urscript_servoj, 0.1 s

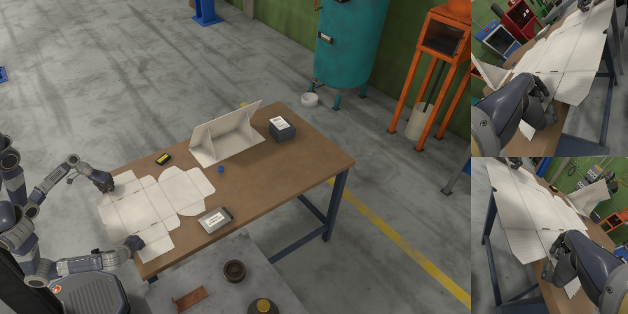R joints 50 -4 -24 100 45 -82 -74, 408 -197 799, 14 15 -98, 67 71 20, 10, tips 17 29 105, 17 65 108, 6 43 74, -10 40 66, -21 40 60. L joints 25 -5 4 101 47 -81 -74, 399 215 799, 15 -14 -98, -71 68 -20, 11, tips 18 -29 106, 17 -66 108, 6 -44 74, -10 -41 66, -21 -39 60. Torso joints 604. Base. Camera 419 -1184 2186, 34 64 -69, 86 -50 -4
servoj([0.8722, -0.0672, -0.4129, 1.7397, 0.7876, -1.4243, -1.2952]) # right
rq_move(228) # right
set_thumb([0.017, 0.029, 0.105]) # right
set_index([0.017, 0.065, 0.108]) # right
set_middle([0.006, 0.043, 0.074]) # right
set_ring([-0.010, 0.040, 0.066]) # right
set_little([-0.021, 0.040, 0.060]) # right
servoj([0.4285, -0.0894, 0.0725, 1.7675, 0.8164, -1.4109, -1.2879]) # left
rq_move(226) # left
set_thumb([0.018, -0.029, 0.106]) # left
set_index([0.017, -0.066, 0.108]) # left
set_middle([0.006, -0.044, 0.074]) # left
set_ring([-0.010, -0.041, 0.066]) # left
set_little([-0.021, -0.039, 0.060]) # left
set_torso([0.604])
set_base([0.000, 0.000, 0.0000])

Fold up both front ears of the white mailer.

servoj([0.8547, -0.0901, -0.4283, 1.7481, 0.7783, -1.3941, -1.2808]) # right
rq_move(224) # right
set_thumb([0.017, 0.027, 0.107]) # right
set_middle([0.006, 0.043, 0.075]) # right
set_ring([-0.010, 0.040, 0.067]) # right
servoj([0.4073, -0.1112, 0.0471, 1.7850, 0.8087, -1.3747, -1.2575]) # left
rq_move(223) # left
set_thumb([0.018, -0.028, 0.107]) # left
set_ring([-0.010, -0.041, 0.067]) # left
set_base([0.000, 0.000, -0.0002])
